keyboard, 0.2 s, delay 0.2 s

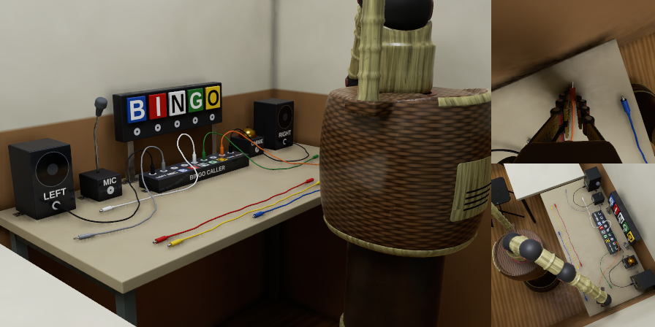R 414 508 1933, 4 100 2, 47 0 -88, 10. Base. Camera 1308, 0 27 96, 100 0 0

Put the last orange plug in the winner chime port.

> a26 r24 w3 q9 l2 x10
